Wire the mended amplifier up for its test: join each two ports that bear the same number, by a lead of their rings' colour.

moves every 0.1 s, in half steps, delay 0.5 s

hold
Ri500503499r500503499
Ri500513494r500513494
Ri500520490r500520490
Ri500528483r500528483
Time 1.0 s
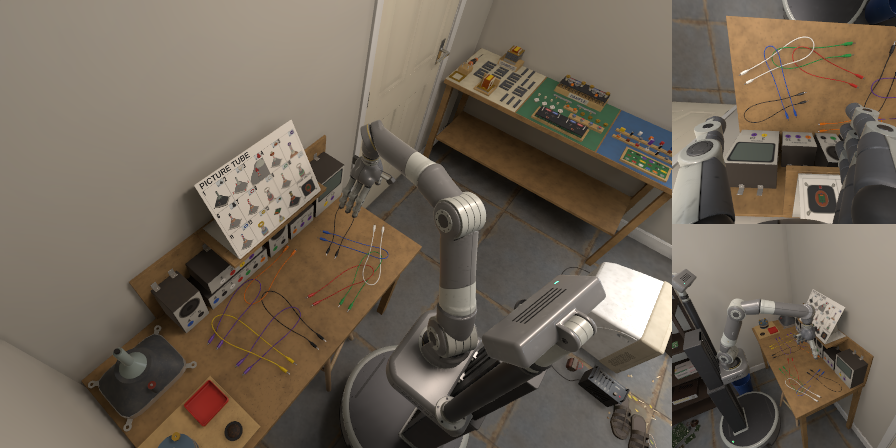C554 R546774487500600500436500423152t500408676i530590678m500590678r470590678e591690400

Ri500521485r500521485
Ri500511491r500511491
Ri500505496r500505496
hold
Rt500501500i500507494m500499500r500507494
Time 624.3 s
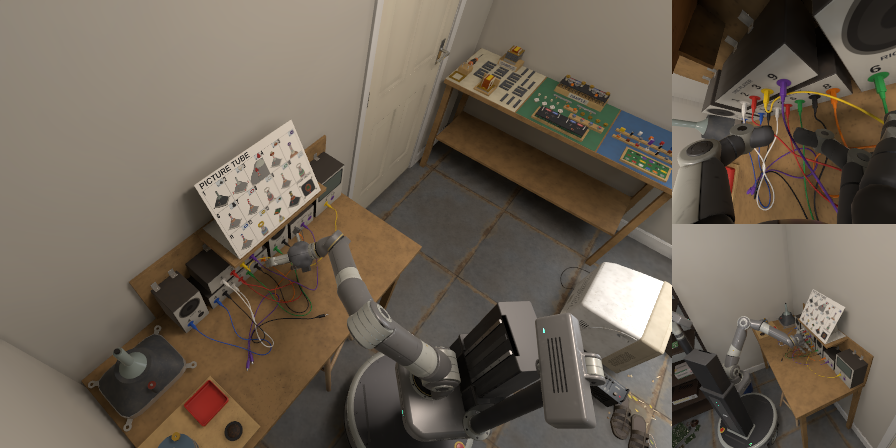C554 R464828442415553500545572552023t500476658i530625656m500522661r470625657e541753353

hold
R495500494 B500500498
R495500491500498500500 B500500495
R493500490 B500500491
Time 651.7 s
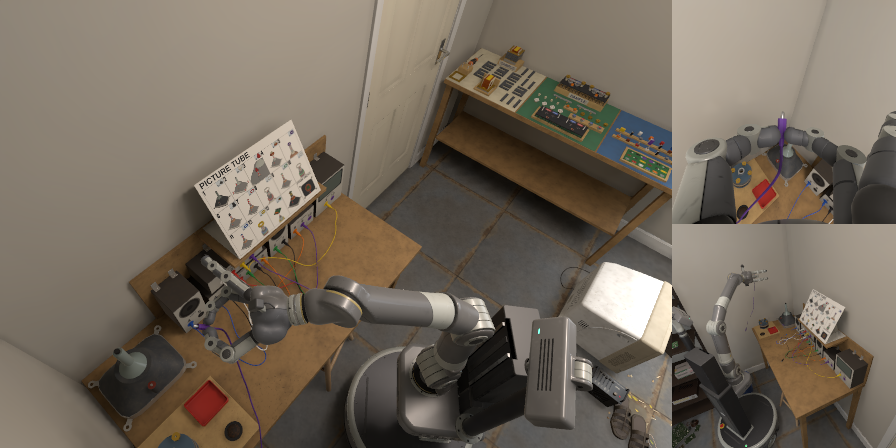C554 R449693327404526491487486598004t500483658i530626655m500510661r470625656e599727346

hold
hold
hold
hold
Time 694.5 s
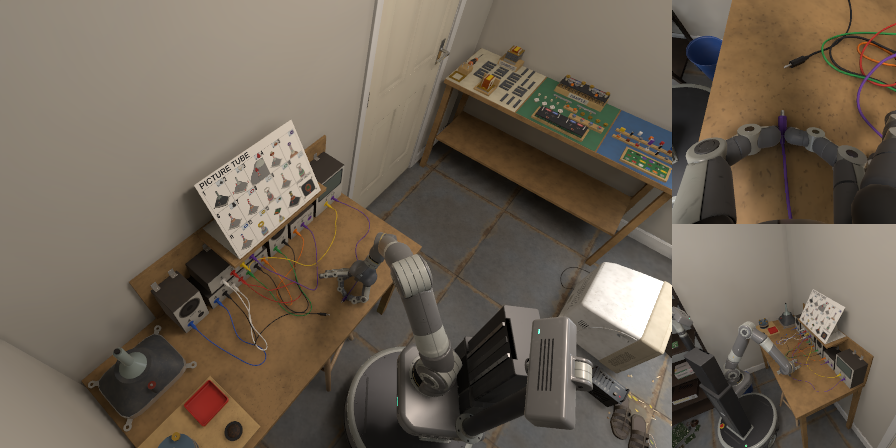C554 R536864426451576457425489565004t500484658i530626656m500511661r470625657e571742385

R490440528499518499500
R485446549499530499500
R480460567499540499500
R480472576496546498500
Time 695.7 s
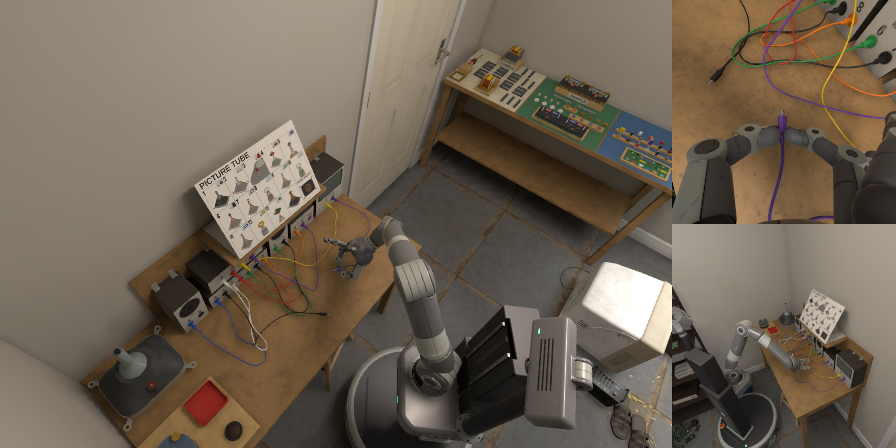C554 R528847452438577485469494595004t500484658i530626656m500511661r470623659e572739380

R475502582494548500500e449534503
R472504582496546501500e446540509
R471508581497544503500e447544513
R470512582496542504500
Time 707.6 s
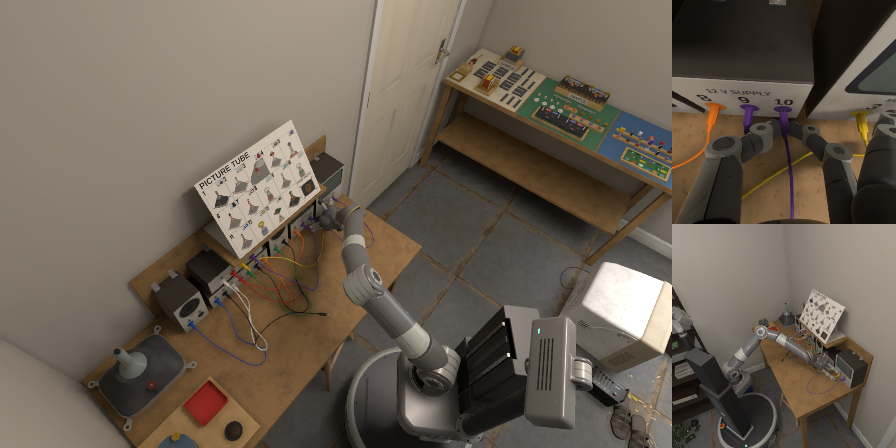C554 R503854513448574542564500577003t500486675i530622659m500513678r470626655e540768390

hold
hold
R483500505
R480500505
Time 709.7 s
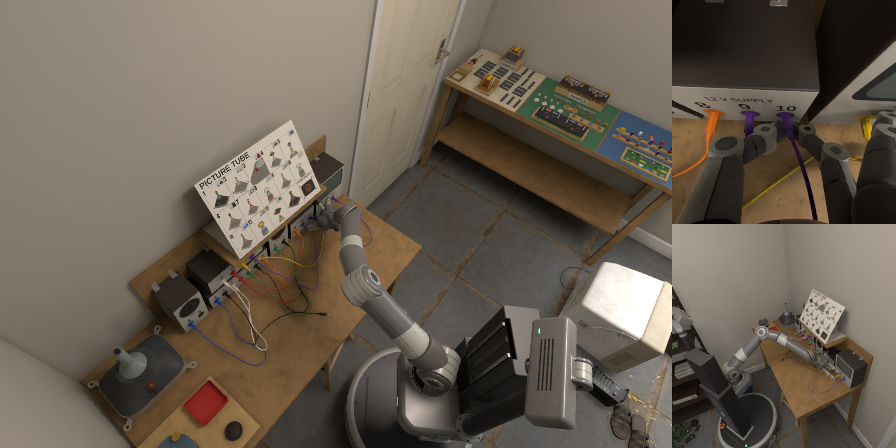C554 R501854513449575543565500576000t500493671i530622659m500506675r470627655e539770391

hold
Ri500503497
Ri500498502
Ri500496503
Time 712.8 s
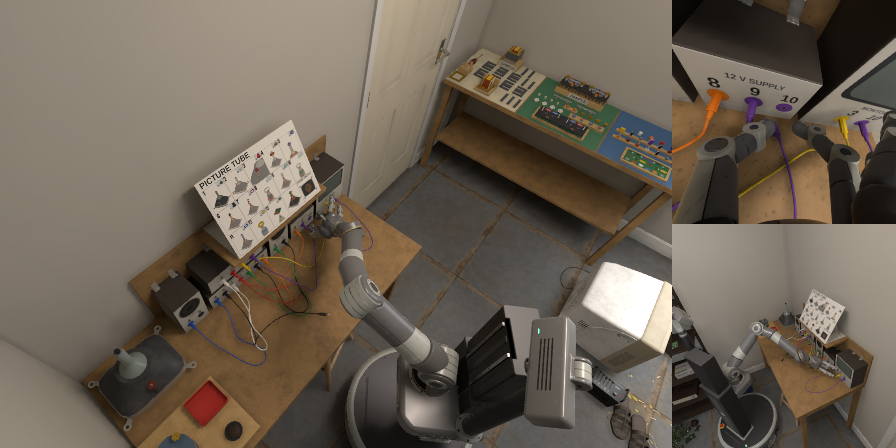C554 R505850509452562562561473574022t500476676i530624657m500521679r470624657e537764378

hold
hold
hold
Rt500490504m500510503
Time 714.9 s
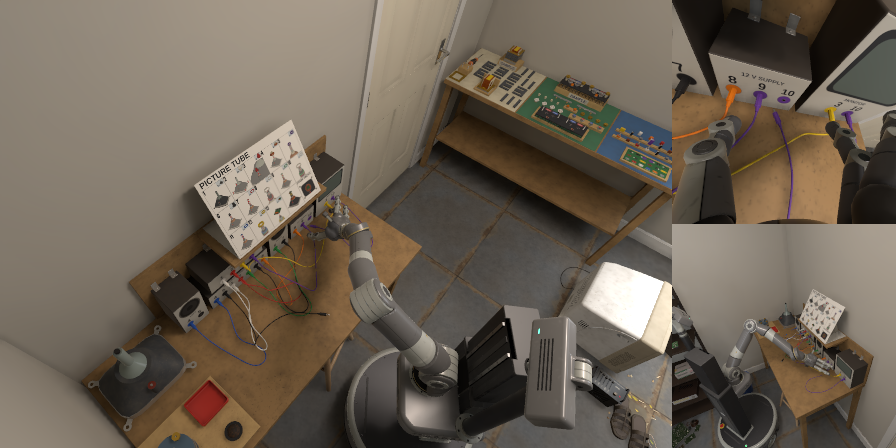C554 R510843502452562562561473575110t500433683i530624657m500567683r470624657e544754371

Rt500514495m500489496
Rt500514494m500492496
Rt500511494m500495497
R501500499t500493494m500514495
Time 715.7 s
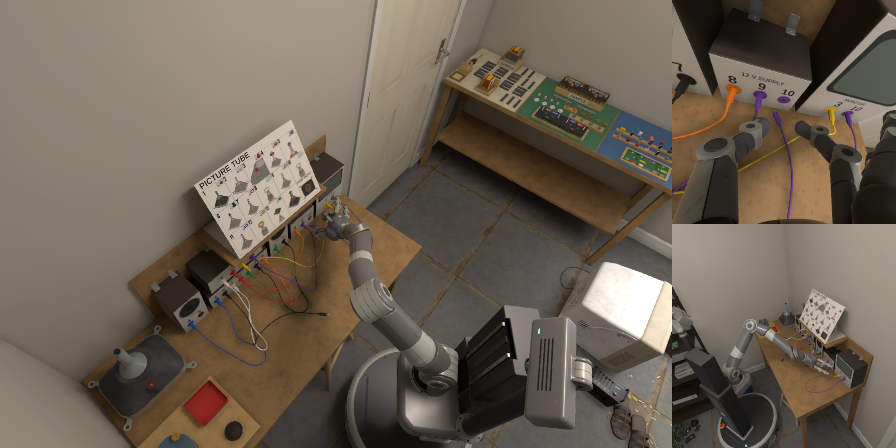C554 R510843502452562562561473575031t500470679i530624657m500524679r470624657e544754371

R570524490474510478500m500487499
R568524489474508478500t500503499m500488500
R551520491479506484500t500504501m500488500
R531516496488504490500t500507501m500495500
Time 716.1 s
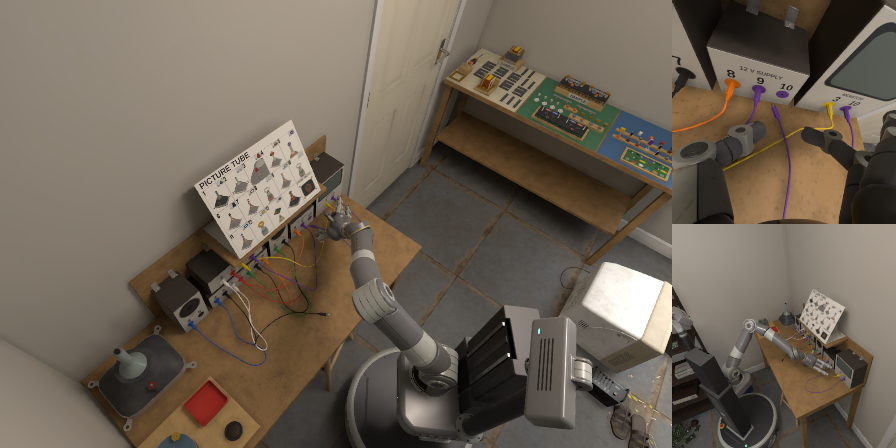C554 R514843501455566560561473575045t500464665i530624657m500533661r470624657e545753371

R511510498495502494500t500512501m500495500
Rt500511500m500497500
Rt500503500m500499500
Rt500503497i500497502m500489495r500497502
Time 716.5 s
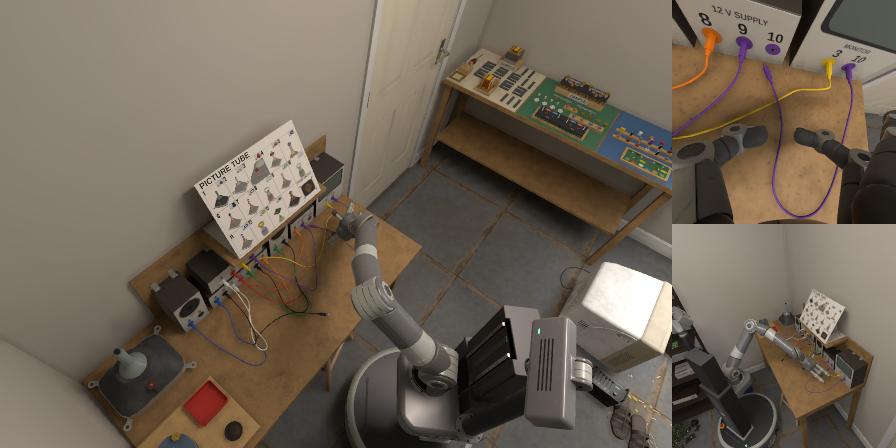C554 R529848498470582549562478575029t500469657i530624657m500521660r470624657e544754373

Rt500501500i500501500m500499500r500501500
Rt500504500
Rt500502500m500503501
Rt500506496i500496503m500490494r500496503
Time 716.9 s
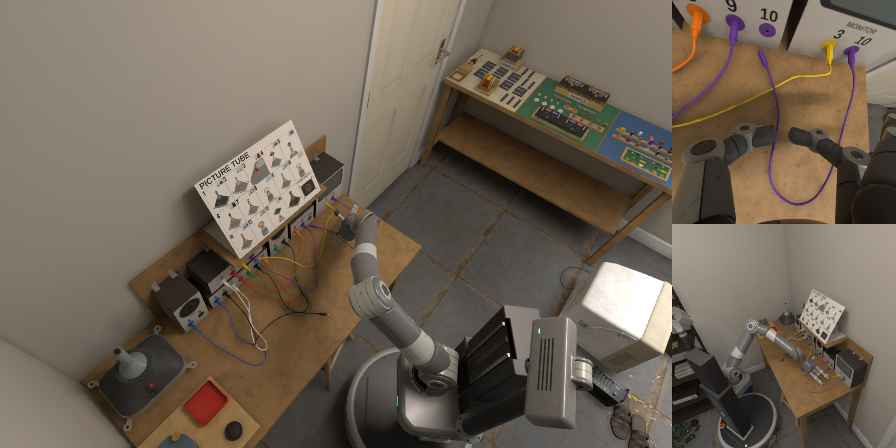C554 R532850498473585546562479575012t500479658i530624657m500515660r470624657e543756374

Rt500502500i500500501m500501500r500500501
R499500499
Rt500500502
hold
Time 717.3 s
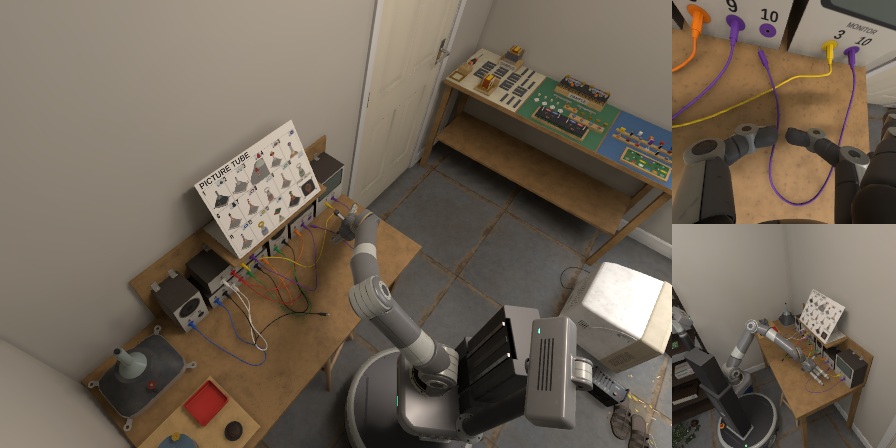C554 R531850498473585546562479575008t500481658i530625657m500512660r470625657e543756374

hold
R498506504
R498514510
R496528520
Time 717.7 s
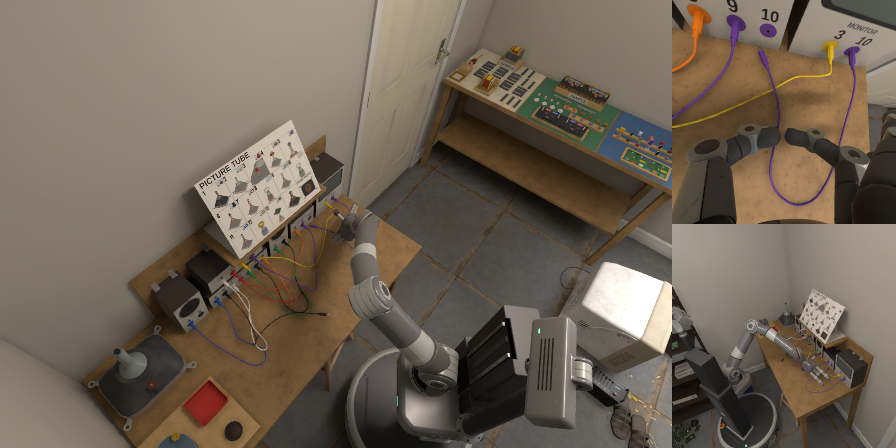C554 R531850498473585546562479575005t500484657i530624657m500512659r470624657e543756374

R495538527
R496544525
R495544518
R497532508
R500520503
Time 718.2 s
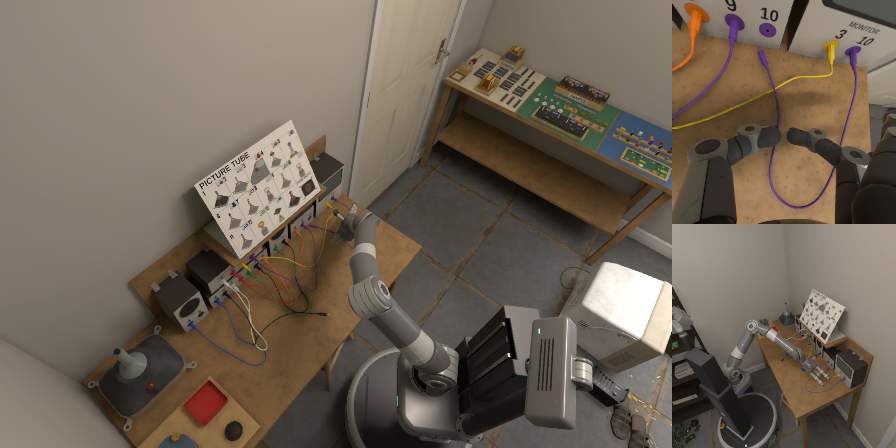C554 R531851499473585546562479575006t500484658i530624657m500513660r470624657e542757375

R506508495
R510502488
R521502478
R527502470
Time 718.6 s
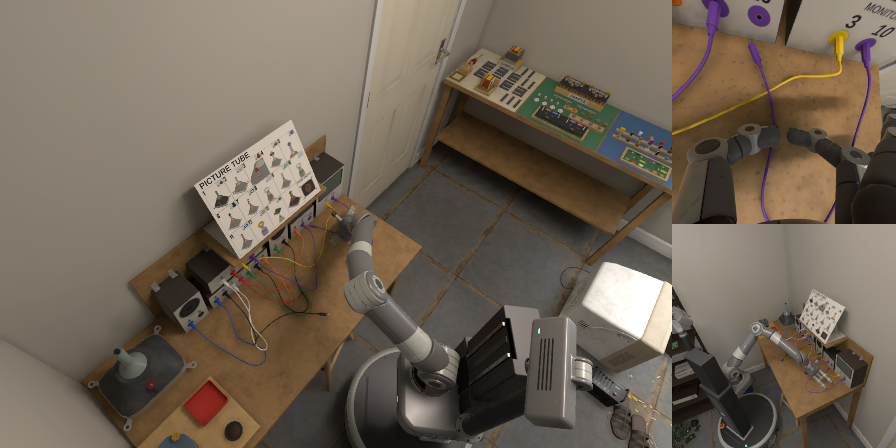C554 R530860504473585546562479576006t500484658i530624657m500513660r470624657e540763382

R534502463e511478479
R536500459
R537502458t500499501
R539500459
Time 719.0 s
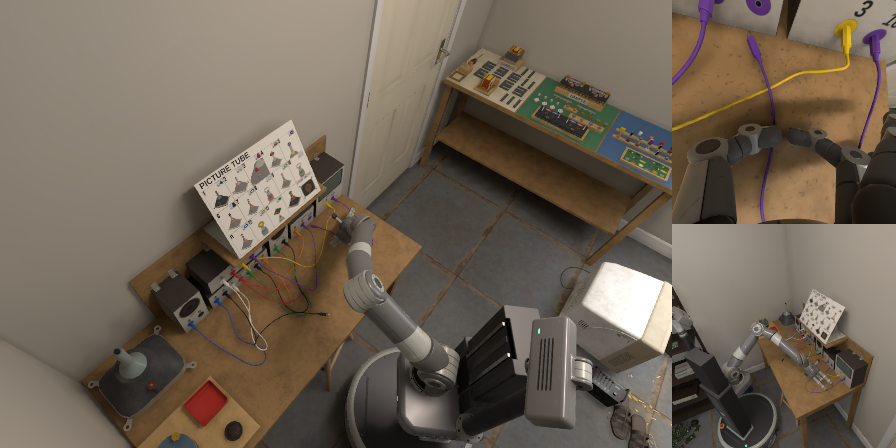C554 R531863503473585546562479575005t500485658i530624657m500513660r470624657e540763382

R539500459
R537502458t500498501
R536502459
R537500461
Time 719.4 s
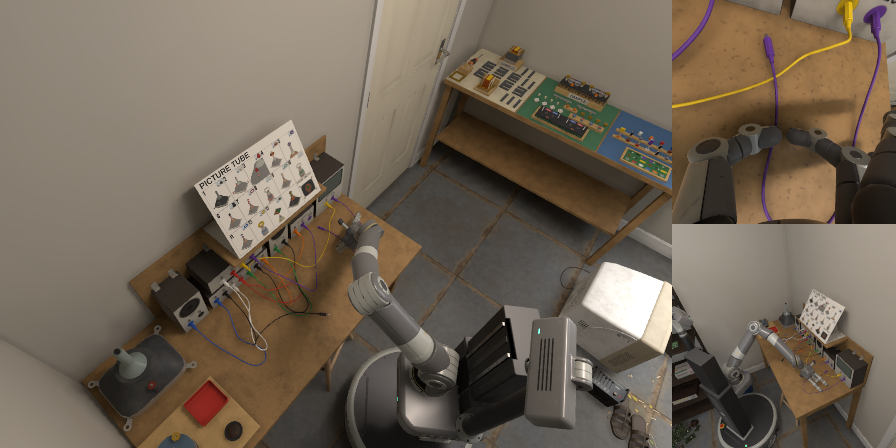C554 R538863496473584546562479575005t500485657i530624657m500513660r470624657e543757378

R534500463
R530502467
R522502477
R513500485
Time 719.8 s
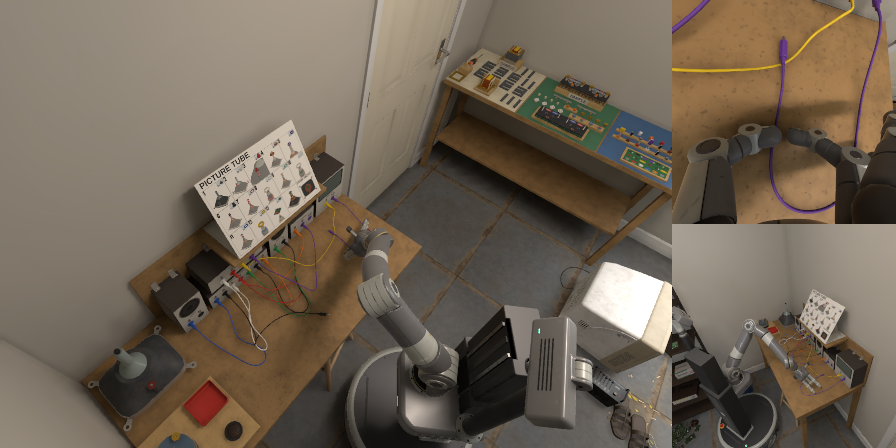C554 R546863486473584546562479575005t500485658i530624657m500513660r470624657e549750373

R507502493
hold
Rt500499501
hold
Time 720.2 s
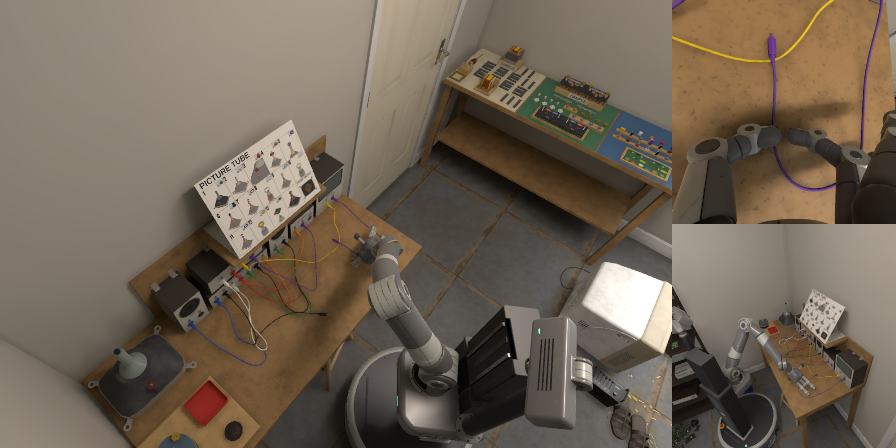C554 R553863478473584546562479575006t500484658i530624657m500513660r470624657e555745370

R499500501t500494501m500505500
R499494501t500490501m500507501
R500484500t500489501
R500468500m500504500
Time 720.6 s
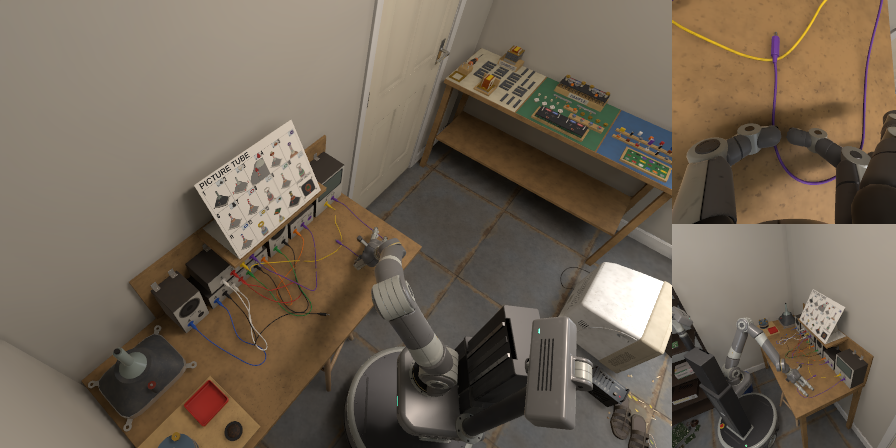C554 R555863476473585546562479575006t500484658i530624657m500513660r470624657e557743369

R499454501t500499500
R499448501t500502500
R500452500e508492473
R500464500
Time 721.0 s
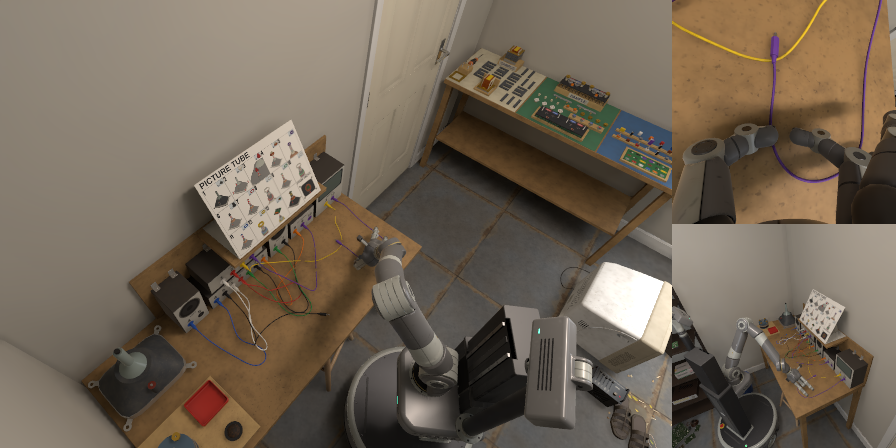C554 R555862476473585546562479575016t500478658i530624657m500518660r470624657e557743368

R499478501
R500490503
Rt500501499
R500500500
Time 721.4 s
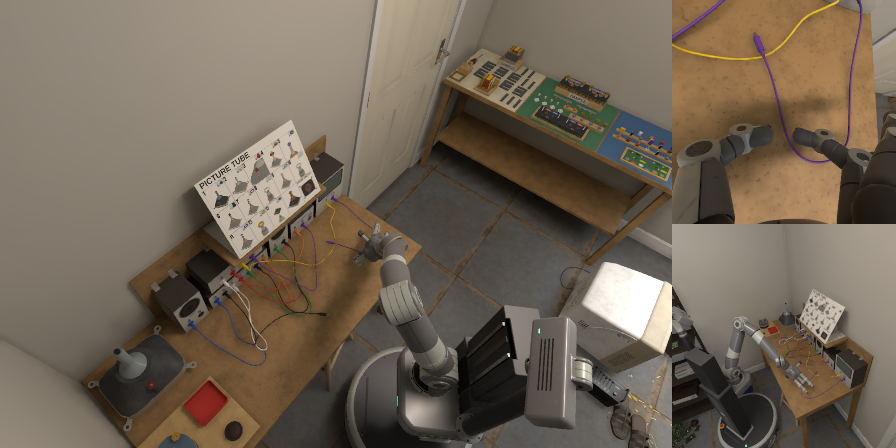C554 R555852476473585546562479575022t500475658i530624657m500521660r470624657e561740364

hold
hold
R490494504500496503500
R477488510500490506500
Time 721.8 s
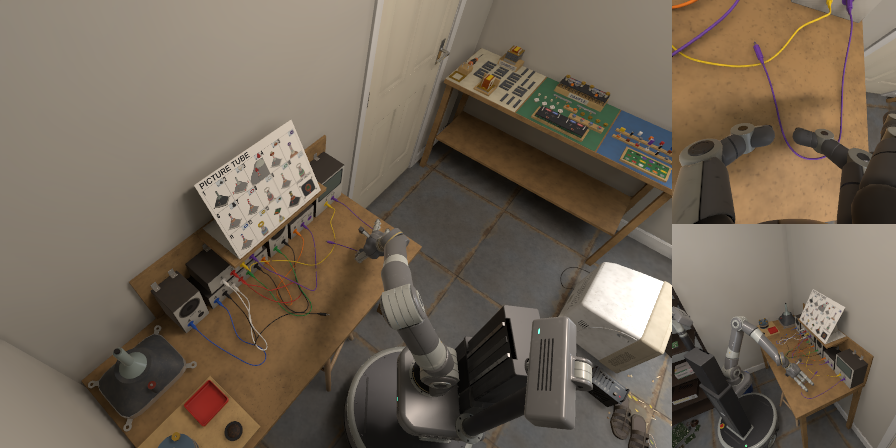C554 R555848477473585546562479575021t500476658i530624657m500521660r470624657e561739360

R451494523502482511500
R423502535502472517500
R413504542501468521500
R416502539501468521500
R438506530501478516500
R462510518501488510500
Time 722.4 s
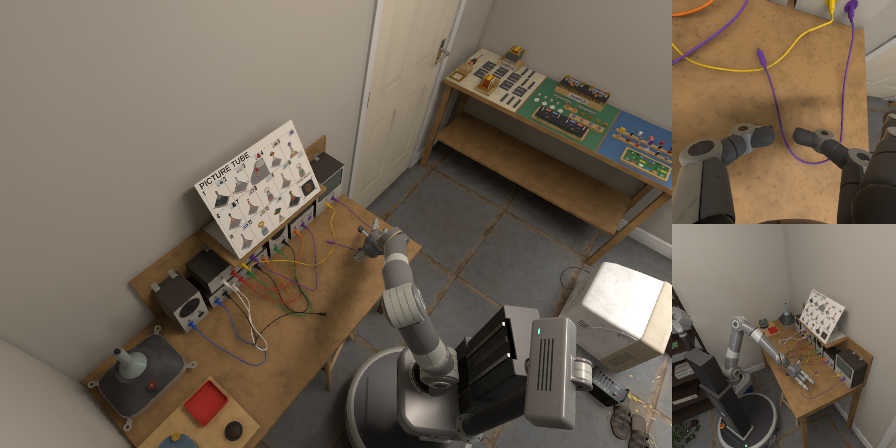C554 R553847477470584545560480578021t500477658i530624657m500521660r470624657e562739362

R483508508
R496502501500498503500
hold
hold
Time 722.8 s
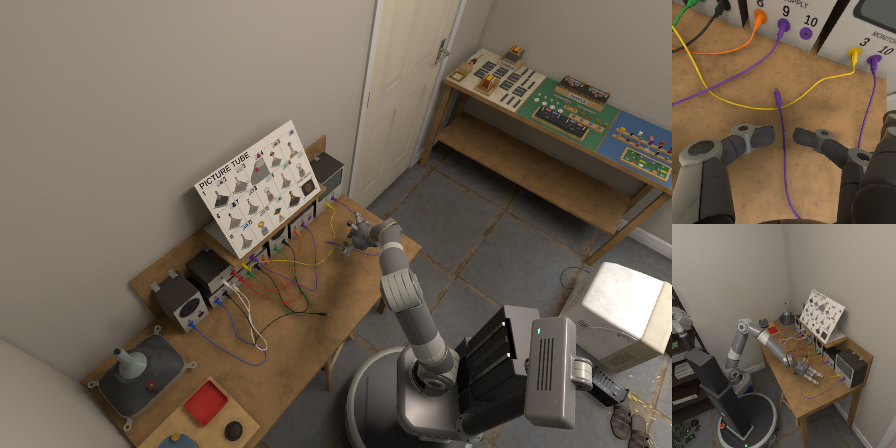C554 R535847485450579536543487589021t500477658i530624657m500521660r470624657e562743375

hold
R496504501
R490510504e484510504
R480518510
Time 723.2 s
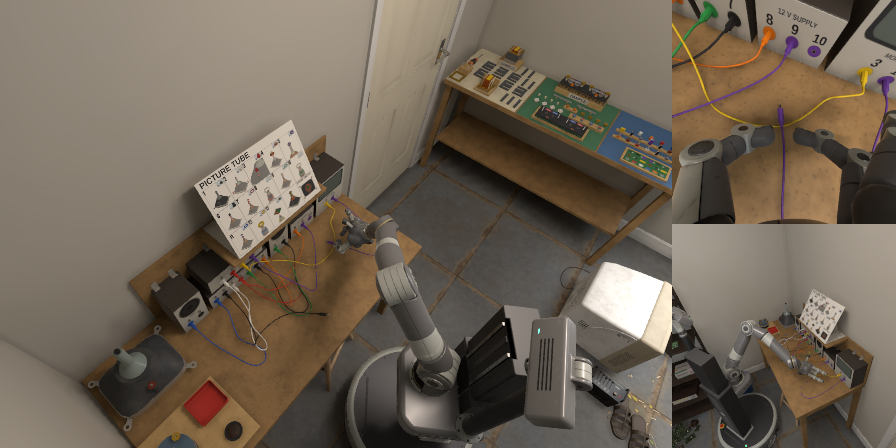C554 R529849488444576533539489592021t500477658i530624657m500521660r470624657e561745380

R471526513
R467534517500498500500
R464536517
R474540513
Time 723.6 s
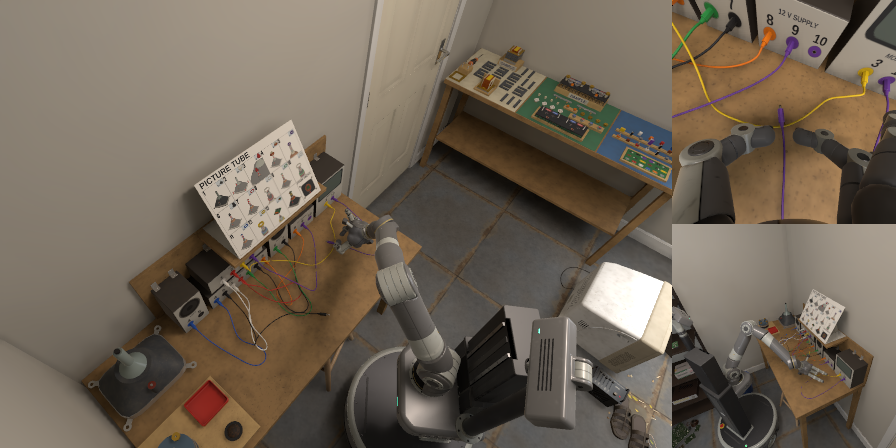C554 R529849488444576533539489592021t500477658i530624657m500521660r470624657e560745380

R484538506
R494528503
R500518500
R506508497
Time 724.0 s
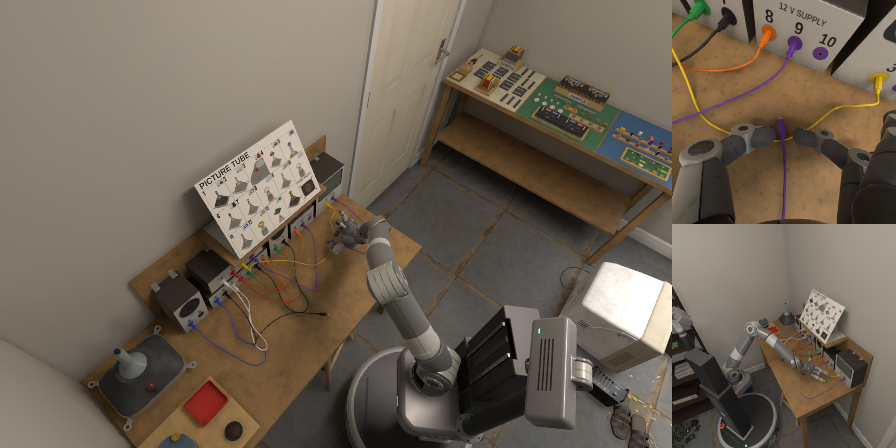C554 R523854490444576532538489592021t500477658i530624657m500521660r470624657e555750384

R513504496
R514502495
R511502498t500500501
R506504497
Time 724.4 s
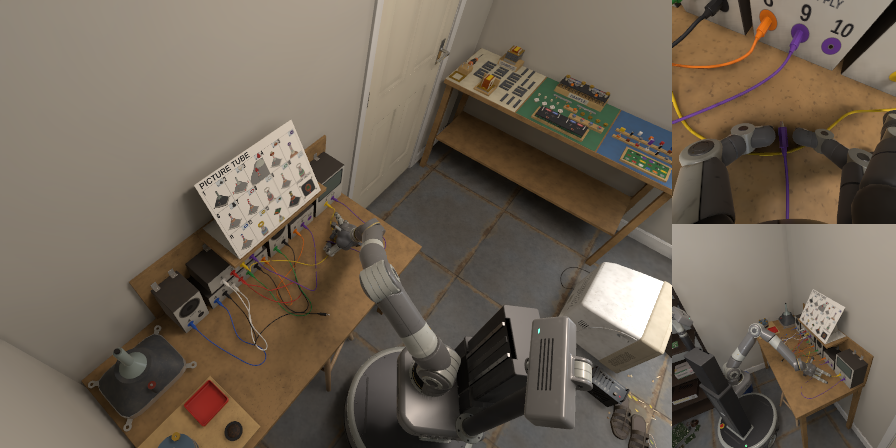C554 R519863492444576532538489592021t500477658i530624657m500521660r470624657e551756388

R503508500
Rt500499501
hold
hold
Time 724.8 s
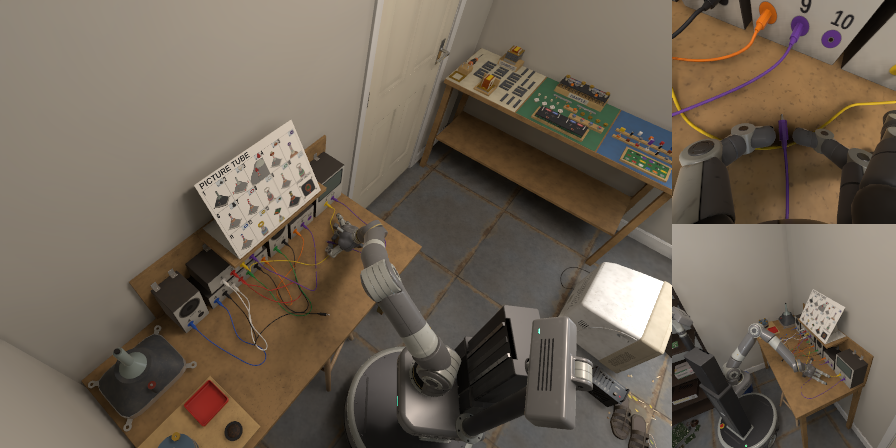C554 R521863492444576532538489592020t500477657i530624657m500521660r470624657e552755388

Rt500504501m500495500
hold
Rm500495500
Rt500503501m500495500
R501506501m500495500
Rt500503501m500495500
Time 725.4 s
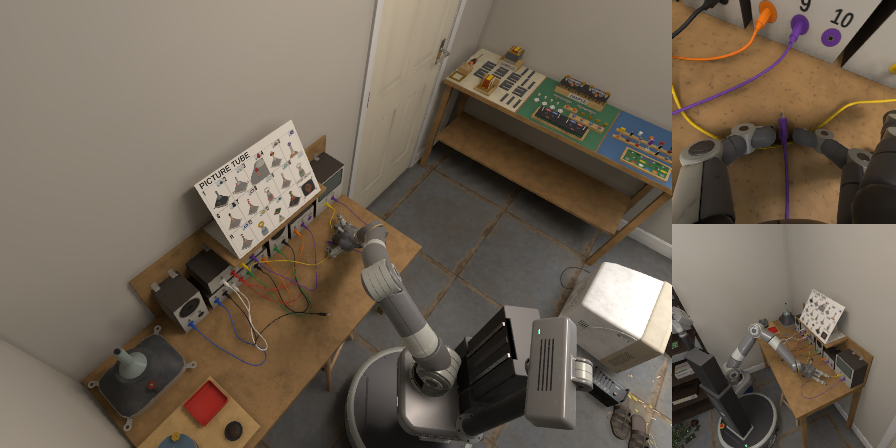C554 R522864491444576532538489592020t500478657i530624657m500521660r470624657e552755388

Rt500503500m500495500
Rt500499500m500499500
Rt500507496i500497503m500486492r500497503
Rt500516491i500493506m500474482r500493506
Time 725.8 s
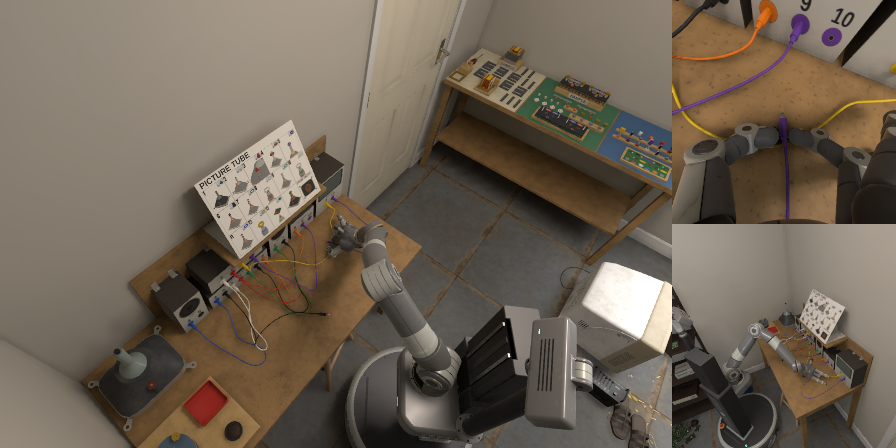C554 R522864491444576532538489592012t500481657i530624657m500516660r470624657e552755388

Rt500522486i500493506m500467473
Rt500523485i500492506m500466473r500493506
Ri500492506r500492506
Rt500523484i500492506
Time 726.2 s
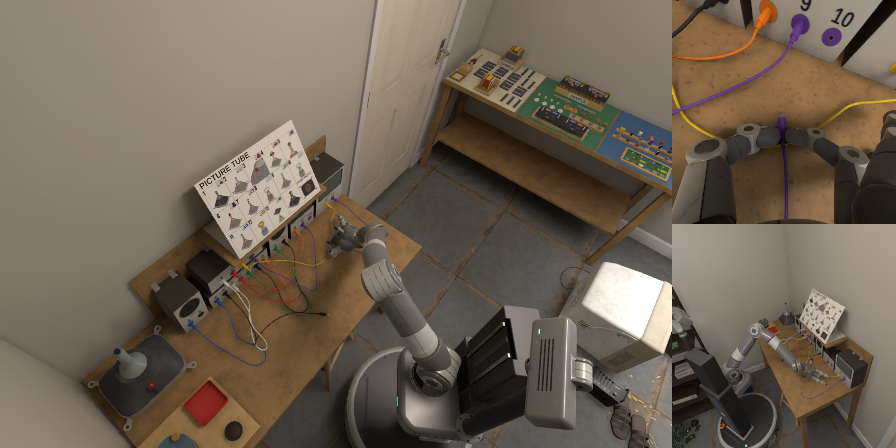C554 R522864491444576532538489592005t500483657i530624657m500512661r470624657e552755388

Rt500524484i500492505m500465472r500492506
Ri500492505m500465471r500492506
Ri500492505
Ri500517487r500510491
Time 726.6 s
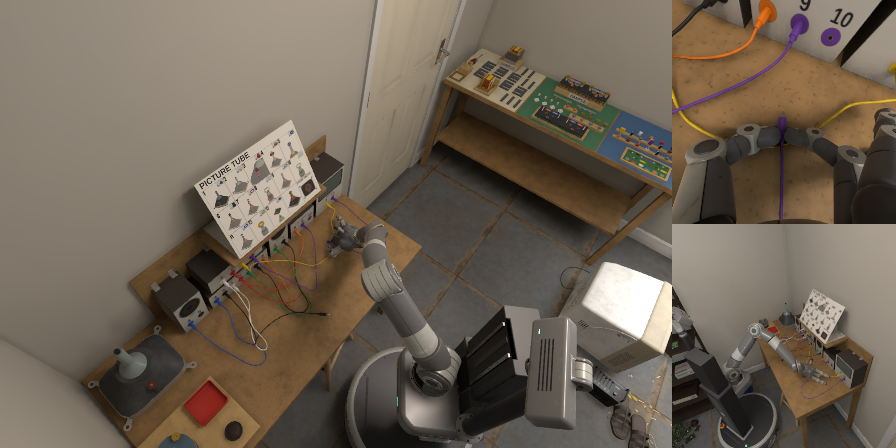C554 R522864492444576533538488592004t500483658i530617663m500511660r470621660e552755388

Rr500515485
Ri500518486r500515485
Ri500509493r500507493
Rr500499501
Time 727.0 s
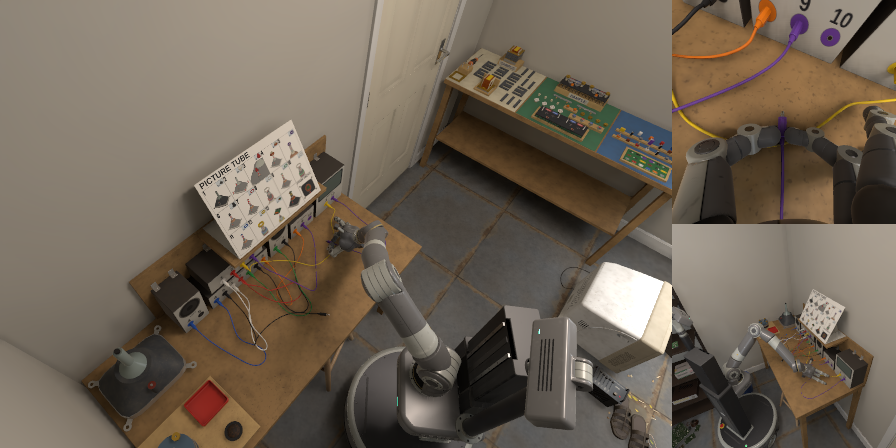C554 R522863492444576533538488592004t500484658i530608670m500511661r470619662e552755388

Rr500496504
hold
hold
hold
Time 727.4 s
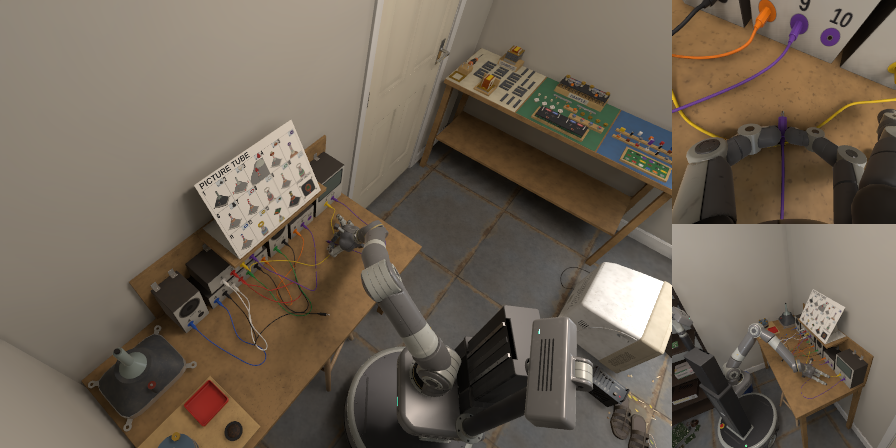C554 R522863492444576533538488592004t500484658i530622659m500511661r470629652e552755388

hold
R499496499
R496480501500502500500
R488458516499510501500
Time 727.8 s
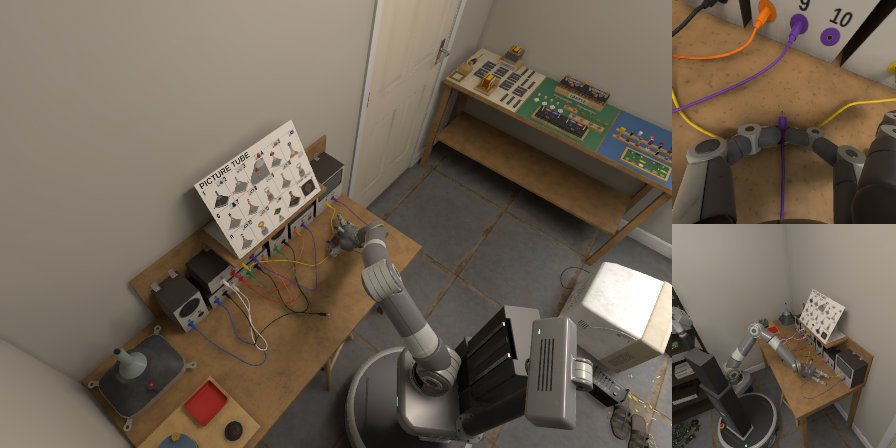C554 R522863492444576532538489592004t500484658i530625657m500511661r470627654e552755388

R477444532494520503500
R465452548486530505500e471520492
R454466559480538508500
R446488560480532510500
R448506553483522511500
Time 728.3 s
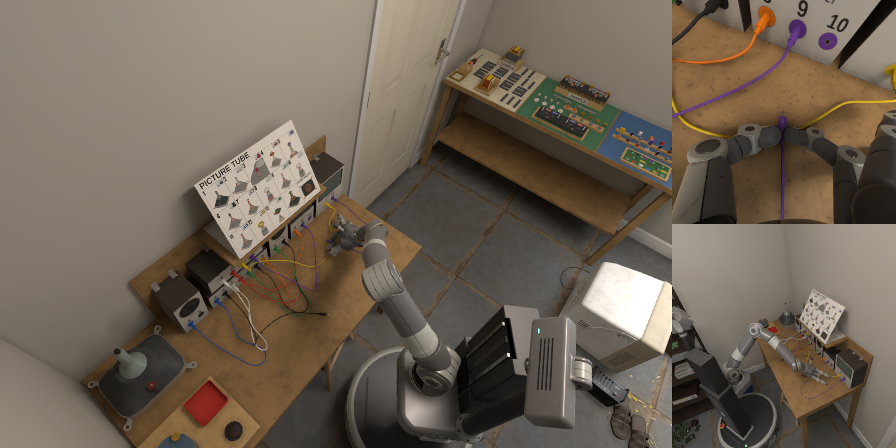C554 R522861492444576533540489591003t500484659i530624657m500511661r470627655e552754387

R463516537490514507500
R477516519497506506500
R490506507
hold
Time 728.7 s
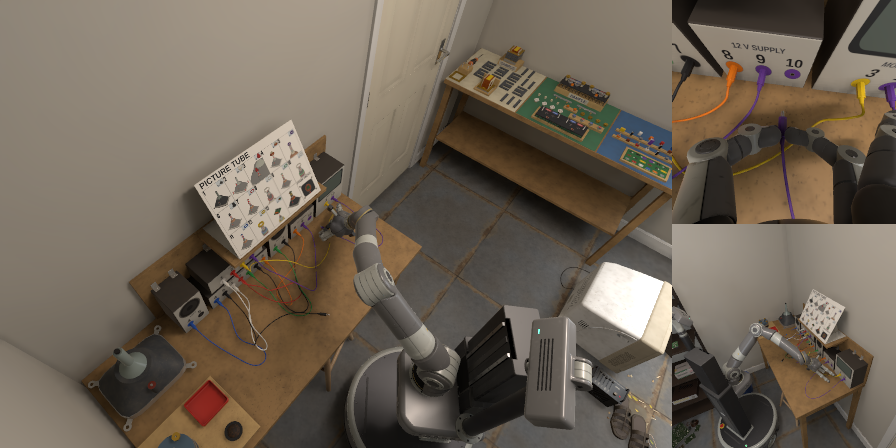C554 R513851503449578536560502580003t500484659i530625657m500511661r470627655e547758386

hold
hold
R496500504
R491500508
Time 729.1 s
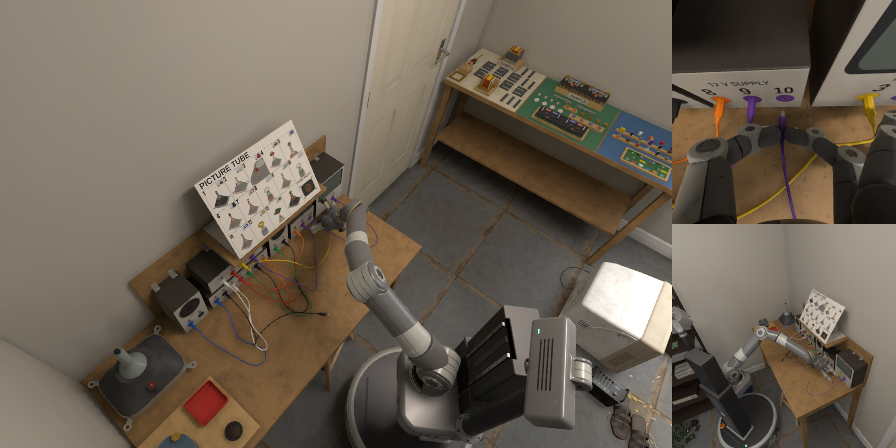C554 R506854510449578535566511574003t500484659i530624657m500511661r470627655e543767392

R490502509
R490500509
R491500508
R491500508
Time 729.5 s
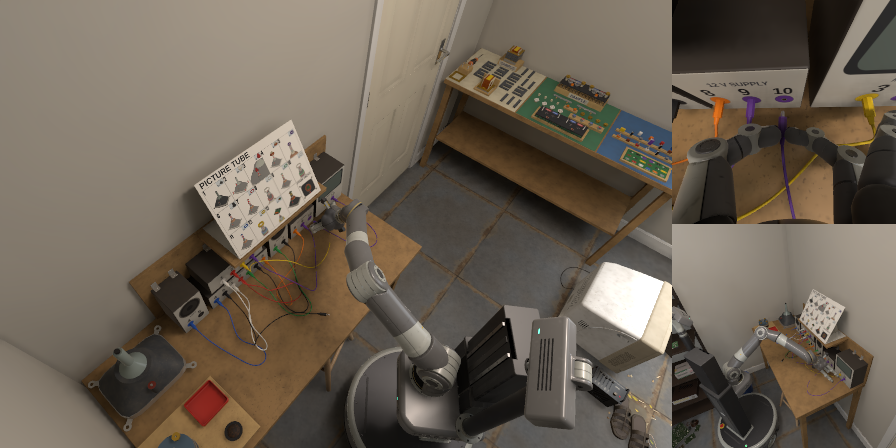C554 R505854510448578535566510574003t500484659i530624657m500511661r470627655e543767393

R493500507
R494500505
hold
hold
